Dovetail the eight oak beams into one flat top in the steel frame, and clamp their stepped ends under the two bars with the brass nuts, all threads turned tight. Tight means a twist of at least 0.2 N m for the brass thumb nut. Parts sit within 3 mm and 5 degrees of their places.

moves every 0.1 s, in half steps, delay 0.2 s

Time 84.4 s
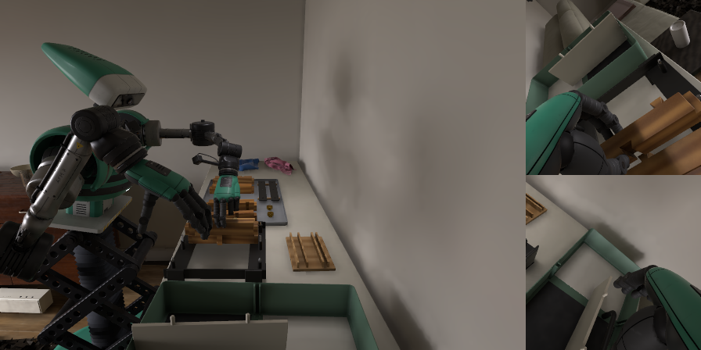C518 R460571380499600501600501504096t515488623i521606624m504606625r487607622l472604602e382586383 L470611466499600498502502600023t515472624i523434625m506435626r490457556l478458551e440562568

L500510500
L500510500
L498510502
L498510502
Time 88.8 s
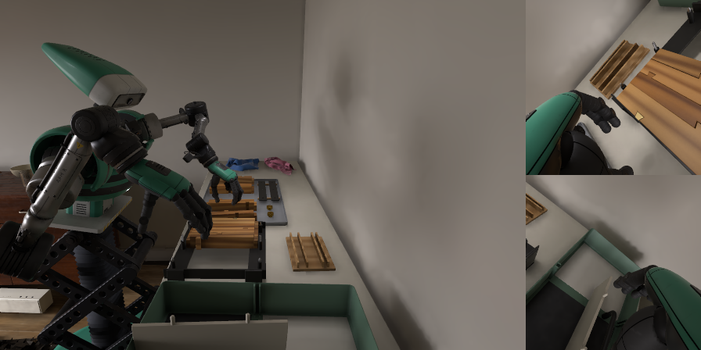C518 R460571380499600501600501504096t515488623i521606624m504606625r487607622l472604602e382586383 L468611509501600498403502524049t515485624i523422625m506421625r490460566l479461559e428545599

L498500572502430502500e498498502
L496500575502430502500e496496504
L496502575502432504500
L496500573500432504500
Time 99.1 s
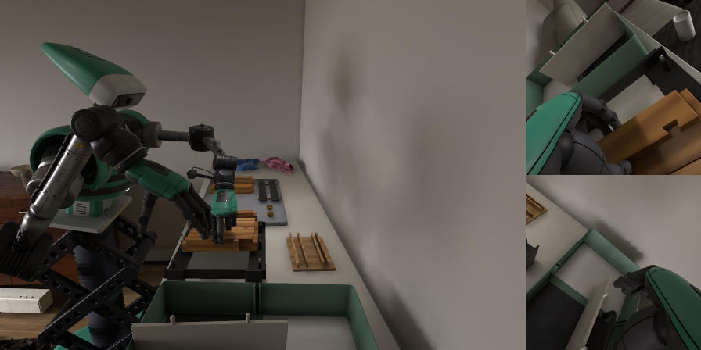C518 R460571380499600501600501504096t515488623i521606624m504606625r487607622l472604602e382586383 L469619457503600500500500600036t515479624i524428626m506428625r490457556l478458551e440565560

Lt500506500i500496500m500496500
Lt500506500m500497500
Lt500506501
hold
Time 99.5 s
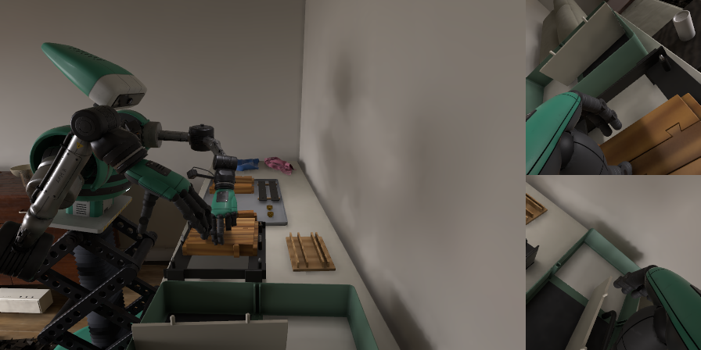C518 R460571380499600501600501504096t515488623i521606624m504606625r487607622l472604602e382586383 L469619457503600500500500600043t515482624i524425626m506424625r490457556l478458551e440565560

hold
hold
L499476508t501497500i500502500m500502500r500503510l501503509e501480508
L498454520t501494499i500503499l501503508
L497454560t501486498i499506499m500505499r500501506l501501505
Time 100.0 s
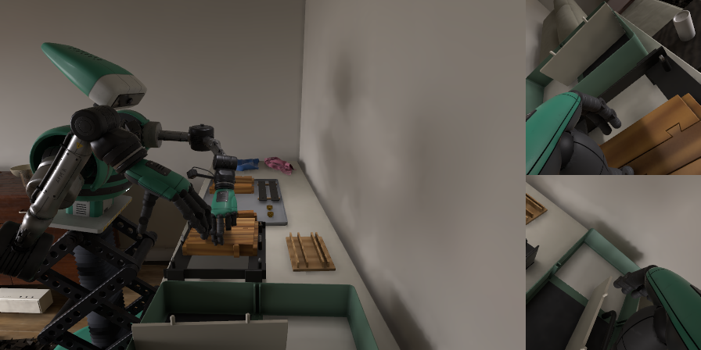C518 R460571380499600501600501504096t515488623i521606624m504606625r487607622l472604602e382586383 L469619457503600500500500600047t515486625i524423626m506424625r490457556l478458551e440565560

L493474601t501480496i499509498m500508498r500499498l500499498
L495486625t499501500i500499500m500499500r500500501l500500501e480492616
L493492631i501496501r500500502l500500502
L493496631r500500502l500501503
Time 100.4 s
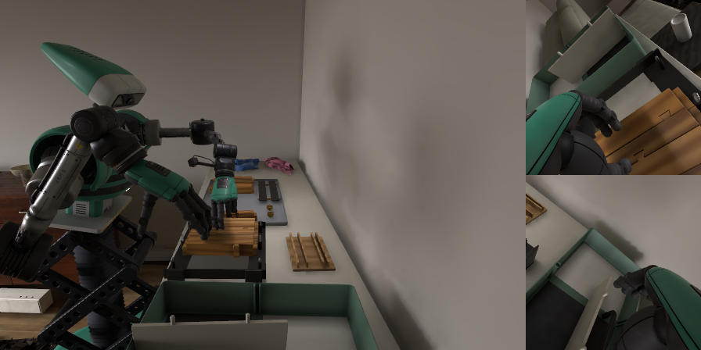C518 R460571380499600501600501504096t515488623i521606624m504606625r487607622l472604602e382586383 L468612469503600499500501600030t516474623i523429624m506429624r490459563l479460557e440561572

L491500629502500502500t500505501r500500502e451506605
L493500629r500500501e444502597
L493500629e438504592
L493502631e431508586
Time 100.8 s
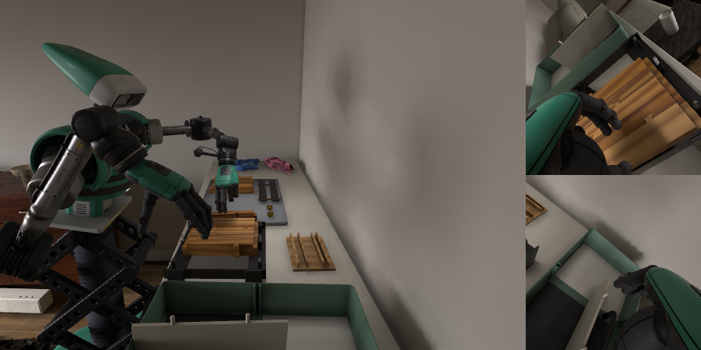C518 R460571380499600501600501504096t515488623i521606624m504606625r487607622l472604602e382586383 L467611496503600499500501600040t515480624i524426625m506425625r490460565l479461560e432561596

L493500631e426506577
L493500629e425504567
L491500629e427504557
L491502629500500504500e422504553
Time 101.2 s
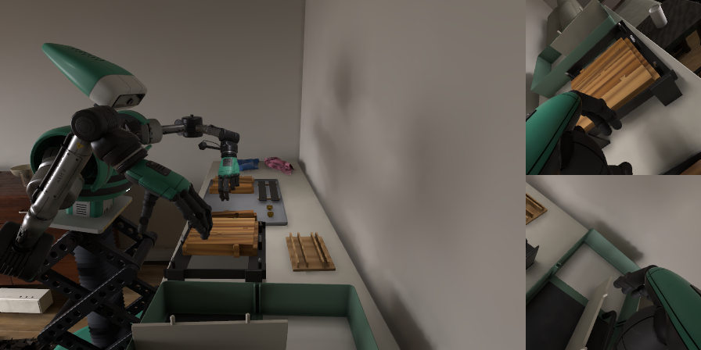C518 R460571380499600501600501504096t515488623i521606624m504606625r487607622l472604602e383586383 L466611524503600499500501600041t515481624i524426625m506425625r490460566l479461560e417562615

L493500631
L495500631
L493500631502500502500
L493500629
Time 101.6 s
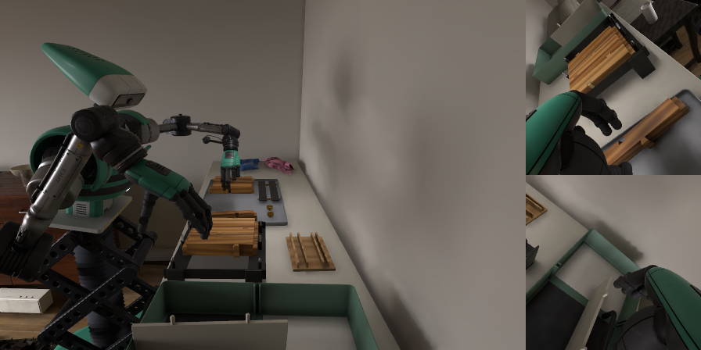C518 R460571380499600501600501504096t515488623i521606624m504606625r487607622l472604602e382586383 L465611551502600499500501600041t515481624i524426625m506425625r490460566l479461560e401563627

L493500629
L495500631
L493500631500498502500
L493500631
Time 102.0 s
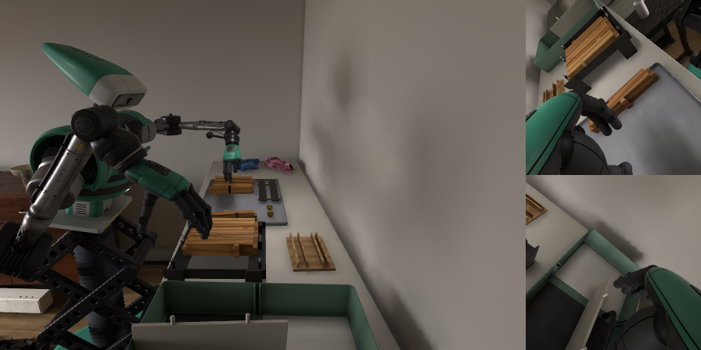C518 R460571380499600501600501504096t515488623i521606624m504606625r487607622l472604602e382586383 L464611578502600499499501600041t515481624i524426625m506425625r490460566l479461560e389563632

L493500631e484494503
L493502629e496494500
L493502629e510496499
L493516627502500502500
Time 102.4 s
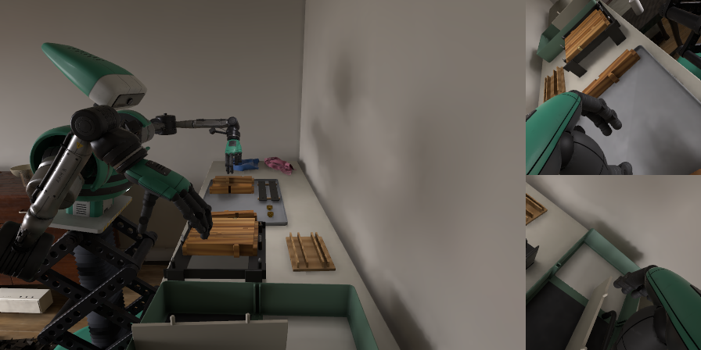C518 R460571380499600501600501504096t515488623i521606624m504606625r487607622l472604602e382586383 L463611609501600499498501600041t515481624i524426625m506425625r490460566l479461560e383562633

L497530623
L496552613
L497566601
L497564579
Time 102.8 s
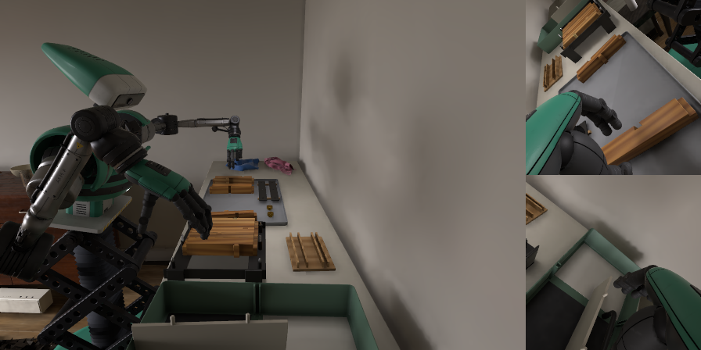C518 R460571380499600501600501504096t515488623i521606624m504606625r487607622l472604602e382586383 L462614632501600499498501600041t515481624i524426625m506425625r490460566l479461560e387563632

L499552556
L499530530
hold
hold
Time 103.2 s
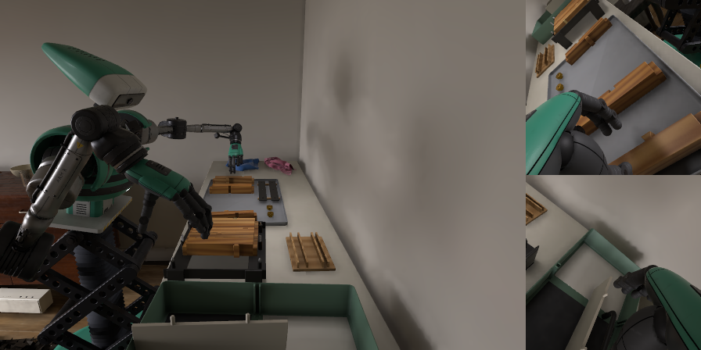C518 R460571380499600501600501504096t515488623i521606624m504606625r487607622l472604602e382586383 L461627650501600499498501600041t515481625i524426625m506425625r490460566l479461560e399568627

L500500500
L500504500
L500516502
L500530504
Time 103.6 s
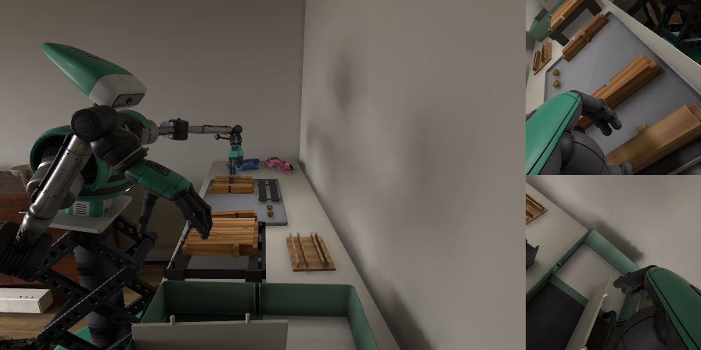C518 R460571380499600501600501504096t515488623i521606624m504606625r487607622l472604602e382586383 L461627650500600500498500600041t515481625i524426625m506425625r490460566l479461560e399568627

L500536504
L500534502
L500520500
hold
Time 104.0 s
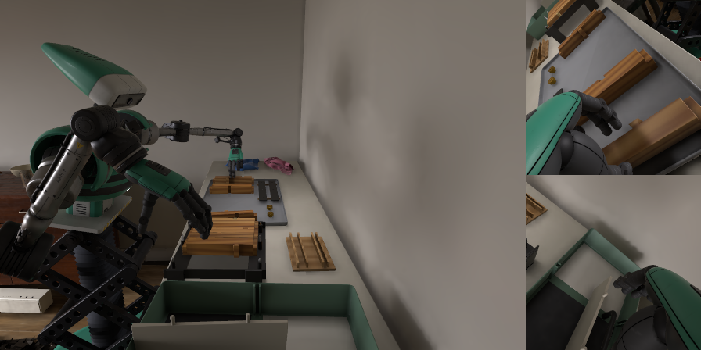C518 R460571380499600501600501504096t515488623i521606624m504606625r487607622l472604602e382586383 L461633651500600500498500600041t515481625i524426625m506425625r490460566l479461560e401570626

hold
hold
hold
Lt500496500i500503500m500502500
Lt500494500i500505500m500504500
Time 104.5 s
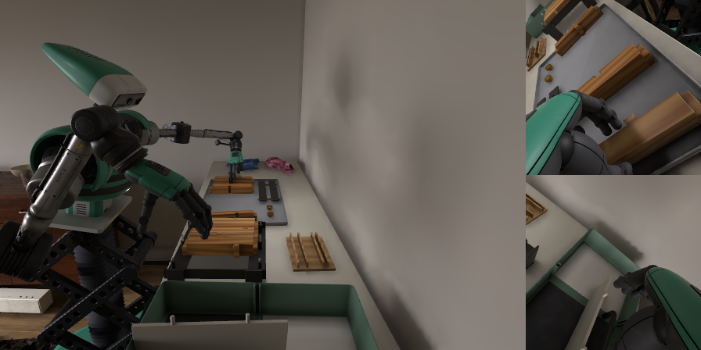C518 R460571380499600501600501504096t515488623i521606624m504606625r487607622l472604602e382586383 L461635651500600500498500600041t515481624i524426625m506425625r490460566l479461560e402571625

Li500505500m500504500
Lt500495500i500505500m500504500
Lt500501500i500505500m500504500
Lt500501500i500506500m500504500
Li499500500m500504501
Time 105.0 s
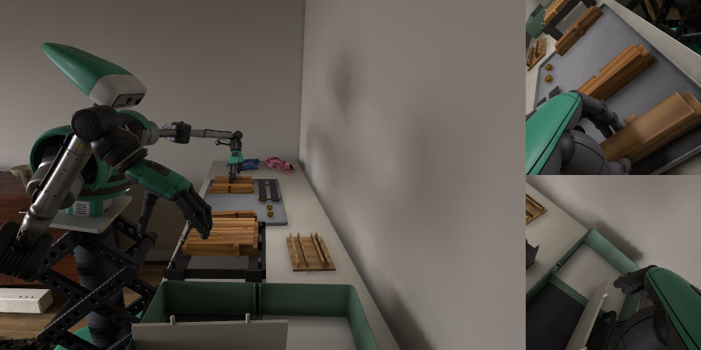C518 R460571380499600501600501504096t515488623i521606624m504606625r487607622l472604602e382586383 L461635651500600500498500600031t515476625i524431626m506429625r490460566l479461560e402571625

Lm500505500
Lm500505500
Lt501491498i500506498m500503498r500500499l500500499
Lt502483496i500511498m500505497r500500497l501500498
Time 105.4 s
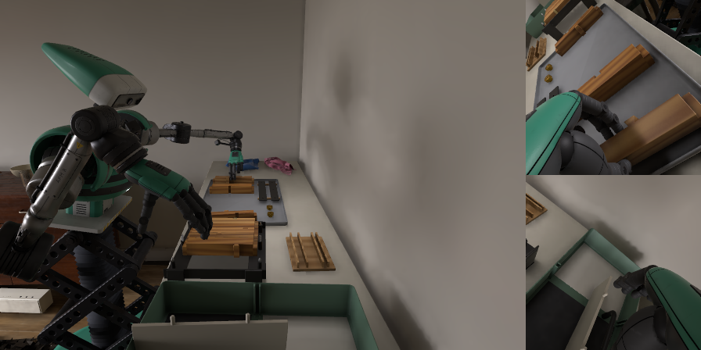C518 R460571380499600501600501504096t515488623i521606624m504606625r487607622l472604602e382586383 L461635651500600500498500600030t515478625i523432626m506433626r490460566l479461560e402571625

Lt502477494i499513497m500508496l501500497
Lr500500497
Lm499509497r500500497l501499497
Lr500500497
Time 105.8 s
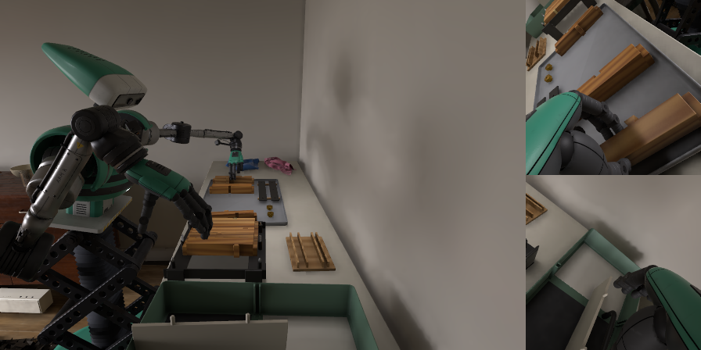C518 R460571380499600501600501504096t515488623i521606624m504606625r487607622l472604602e382586383 L461636651500600500498500600027t515476624i524435625m506434625r490460564l479461558e402571625

Lr500500497l501500498
Lr500500497l500500498
L500496500
L500472500r500499497l500500498
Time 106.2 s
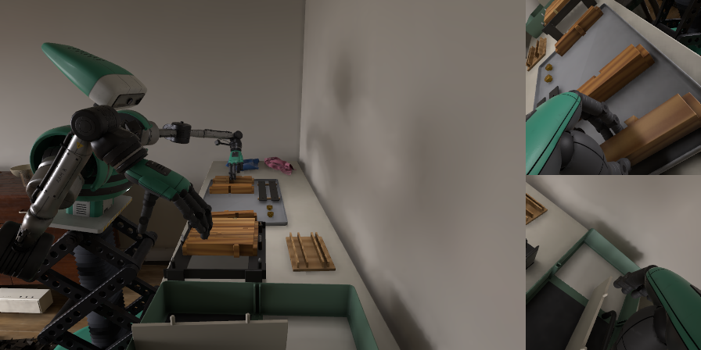C518 R460571380499600501600501504096t515488623i521606624m504606625r487607622l472604602e382586383 L461635651500600500498500600027t515476624i524435625m506434625r490460560l480460555e402571625

L500440496
L500410480l500499498e460458522
L500392458
L500396430r499499499
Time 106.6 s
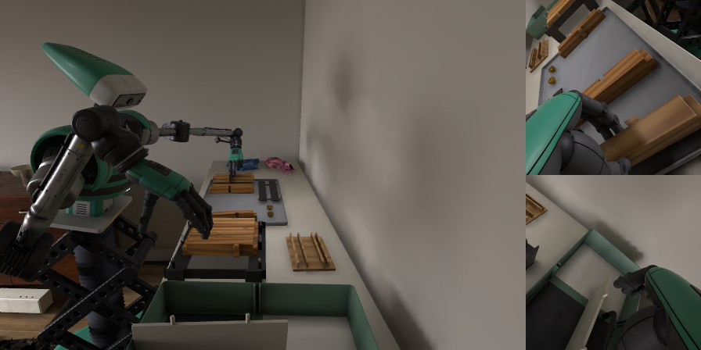C518 R460571380499600501600501504096t515488623i521606624m504606625r487607622l472604602e383586383 L461630651500600500498500600027t515476624i524435625m506434625r491459557l479461553e400569627

L502410407
L504434389r499499499l500499500
L508456379
L507478371
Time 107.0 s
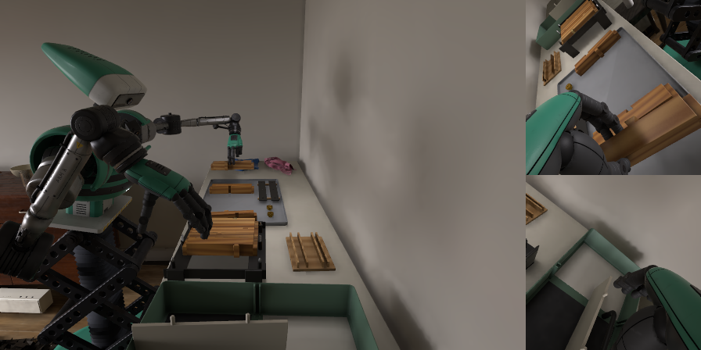C518 R460571380499600501600501504096t515488623i521606624m504606625r487607622l472604602e382586383 L462609637501600501498499600027t515476624i524435625m506434625r490458556l479460551e388562632

L507494367
L507500367498502500500
L509500367e518498496
L508498365e526496494
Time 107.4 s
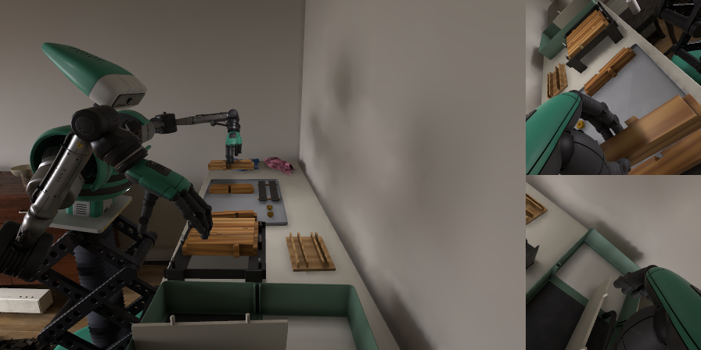C518 R460571380499600501600501504096t515488623i521606624m504606625r487607622l472604602e382586383 L463604611501600501498499600027t515476624i524435625m506434625r490458556l478459551e383561633

L508498365e533496491
L507500367e539498489
L509500367e551498484
L508500365
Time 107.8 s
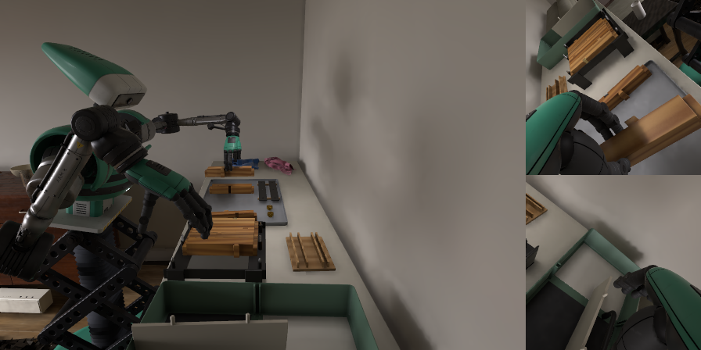C518 R460571380499600501600501504096t515488623i521606624m504606625r487607622l472604602e382586383 L464604579500600501499499600027t515476624i524435625m506434625r490458556l478459551e390561631

L508500365
L508498365
L506498365498502500500e576494455
L506498365e578490447
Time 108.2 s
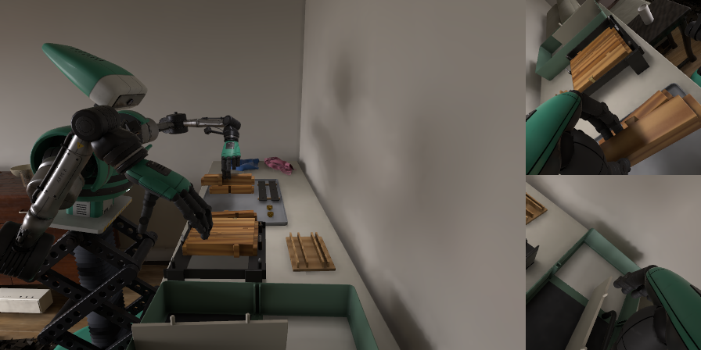C518 R460571380499600501600501504096t515488623i521606624m504606625r487607622l472604602e383586383 L465604555500600501499499600027t515476624i524435625m506434625r490458556l478459551e400561627

L509498367e577490439
L508500365e578494429
L508498365e575494421
L508498365e571492412
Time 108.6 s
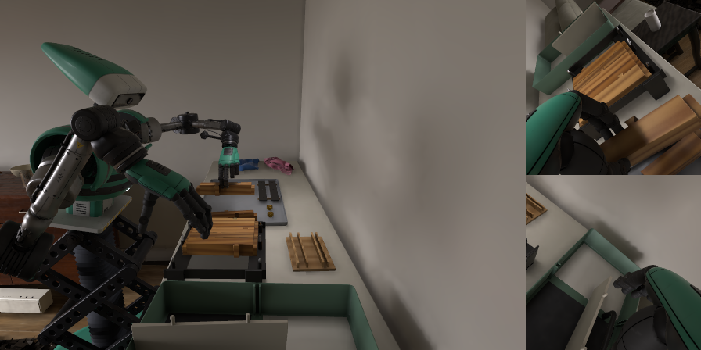C518 R460571380499600501600501504096t515488623i521606624m504606625r487607622l472604602e382586383 L465604527500600501500499600027t515476624i524435625m506434625r490458556l478459551e416559616

L508498365e564490404
L508498363e559490393
L508500363e550494387
L508502365e540494384
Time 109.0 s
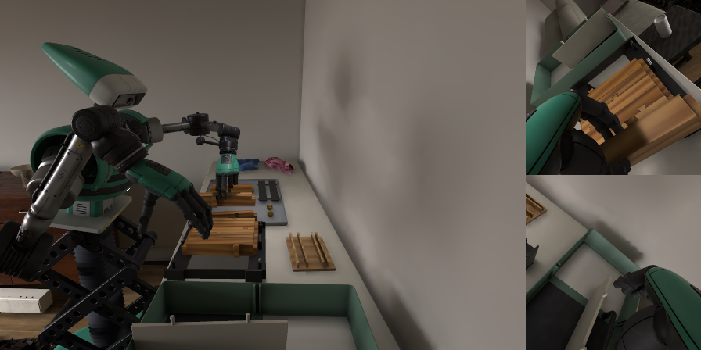C518 R460571380499600500600501504096t515488623i521606624m504606625r487607622l472604602e382586383 L467603499500600501500499600027t515476624i524435625m506434625r490458556l478459551e431557598

L508506365498502498500e530498379
L507514367e519506376
L507522373e508514381
L505526395e499516400
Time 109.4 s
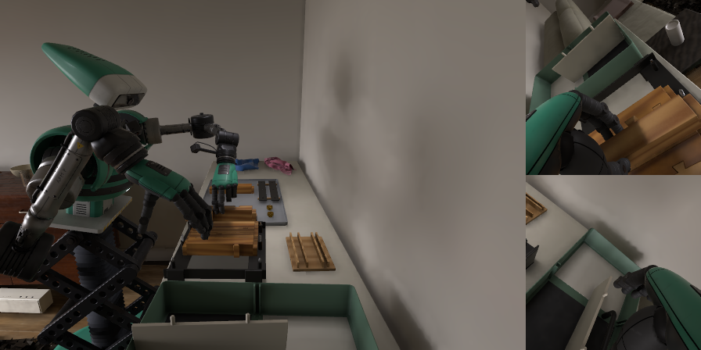C518 R460571380499600501600501504096t515488623i521606624m504606625r487607622l472604602e382586383 L468605468500600501501499600027t515476624i524435625m506434625r490458556l478459551e440556566

L503522421
L502512458
hold
hold
